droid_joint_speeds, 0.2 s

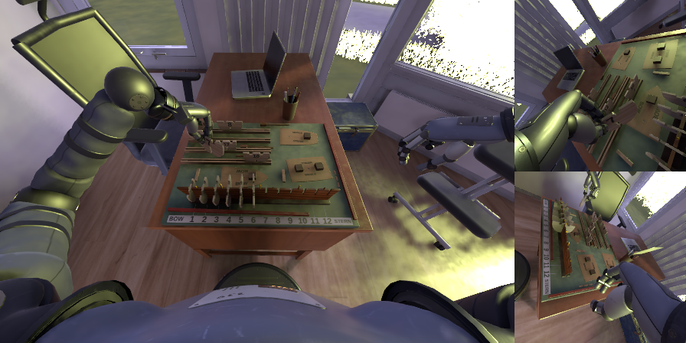R joints 77 101 -63 121 117 -67 -29, 383 -368 251, 0 0 -100, 65 76 0, 20, tips 15 29 125, 24 64 125, 6 64 125, -10 40 66, -21 39 60. L joints 53 44 -37 120 61 -90 22, 512 160 204, 0 0 -100, -84 54 0, 0, tips 15 -38 124, 24 -53 126, 7 -54 125, -10 -42 56, -22 -41 51. Torso joints 607. Base. Head 0 54. Camera 133 0 568, 58 0 -82, 0 -100 0

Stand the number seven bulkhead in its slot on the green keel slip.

[0.00, 0.00, 0.00, 0.00, 0.00, 0.00, 0.00, 0.79, 0.000, 0.000, 0.000, 0.000, 0.000, 0.000, 0.000, 0.000, 0.000, 0.000, 0.000, 0.000, 0.000, 0.000, 0.000, 0.13, -0.34, -0.19, 0.02, 0.35, 0.04, -0.61, 1.00, 0.000, 0.000, 0.000, 0.000, 0.000, 0.000, 0.000, 0.000, 0.000, 0.000, 0.000, 0.000, 0.000, 0.000, 0.000, 0.000, 0.000, 0.000, 0.00, 0.00, 0.00]
